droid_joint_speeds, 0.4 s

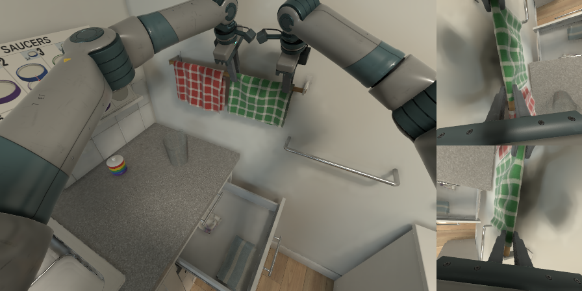R joints 92 15 -69 73 57 -102 -21, 814 -112 1366, 44 -15 -88, 83 -29 47, 19. L joints 101 14 -88 54 86 -74 -67, 879 75 1362, 43 -16 -89, -84 29 -46, 19. Torso joints 939. Base. Head 10 42. Camera 145 14 1670, 73 13 -68, 17 -99 0

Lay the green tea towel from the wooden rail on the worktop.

[0.02, -0.01, 0.01, 0.00, 0.01, -0.03, 0.02, 0.89, 0.02, 0.02, 0.01, 0.04, 0.00, -0.02, 0.03, 0.88, 0.000, 0.000, 0.000, 0.000, 0.00, 0.00]
